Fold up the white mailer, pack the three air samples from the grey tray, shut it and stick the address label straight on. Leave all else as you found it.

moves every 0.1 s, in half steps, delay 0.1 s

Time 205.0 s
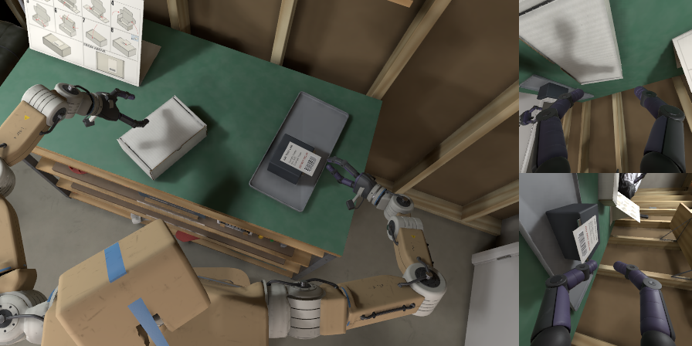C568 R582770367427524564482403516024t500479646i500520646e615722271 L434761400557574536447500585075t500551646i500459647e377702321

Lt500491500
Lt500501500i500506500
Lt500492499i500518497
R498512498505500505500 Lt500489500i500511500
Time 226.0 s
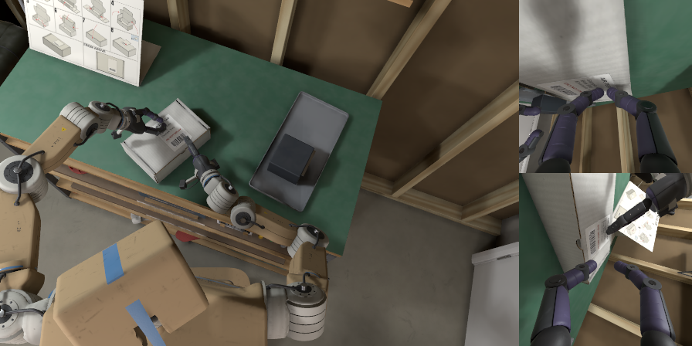C568 R475772378454536581473407526025t500479646i500521647e562764303 L448782402557574536447499585003t500510646i500490647e389715324

R547458476
R530474486
Lt500508503
R500496500
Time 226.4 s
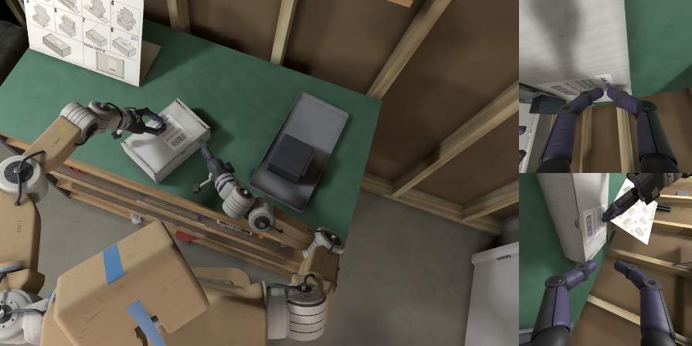C568 R484765374454536581473407525025t500479646i500521647e571762300 L448782402557574536447499585004t500510646i500490647e389715324

Lt500509503
L499510496
L499496494
L501484494
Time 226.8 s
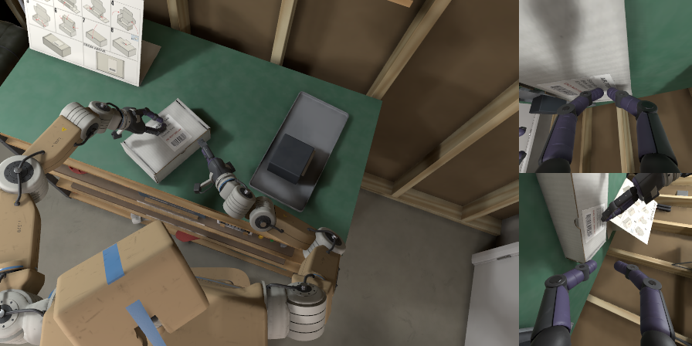C568 R484765374454536581473407526025t500479646i500521647e571762300 L448782402557574536447499585004t500510646i500490647e389715324

L514476484
R501496494500500500500 L528474469t500497499
R501498494 L533488462t500493498
L531502466t500493498
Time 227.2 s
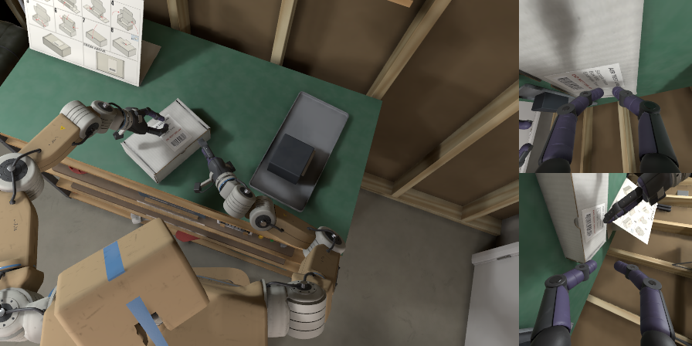C568 R484765374454536581473407526025t500479646i500521647e571762300 L451779399557574536447500585011t500518648i500490647e387713324

L521512479
L507516491t500498499
L501518496
L498514498
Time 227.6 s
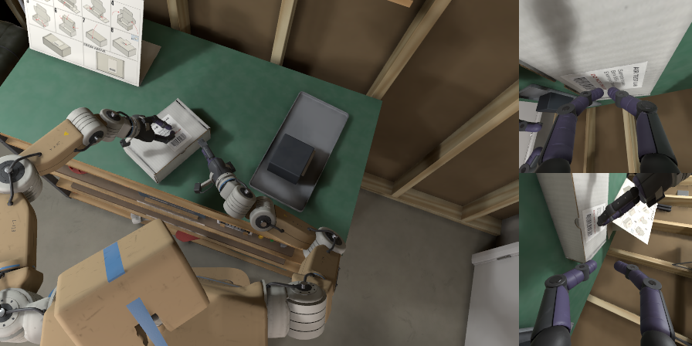C568 R484765374454536581473407526025t500479646i500521647e571762300 L455781394557574536447500585005t500511646i500490647e386715324

L501506496
hold
hold
hold
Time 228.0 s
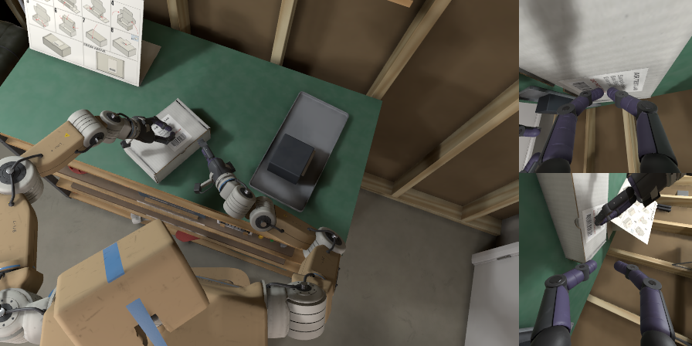C568 R484765374454536581473407526025t500479646i500521647e571762300 L455783395557574536447500585004t500510646i500490647e386716324

L501492496t500501501
L503480494
L514472484
L524478471
L530490468e504492502
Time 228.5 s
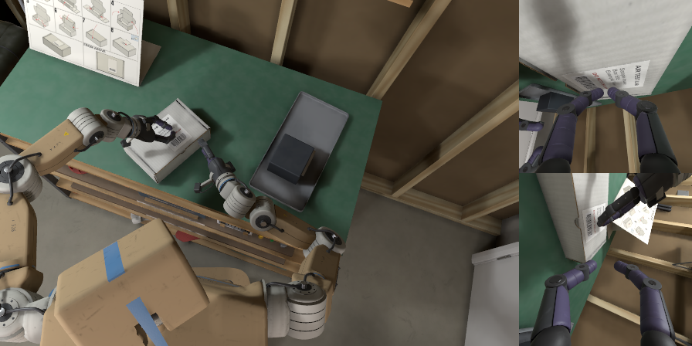C568 R484765374454536581473407526025t500479646i500521647e571762300 L457780393557574536447500585005t500511646i500490647e385714324

L530502470
L519512480
L505516491
L501518496
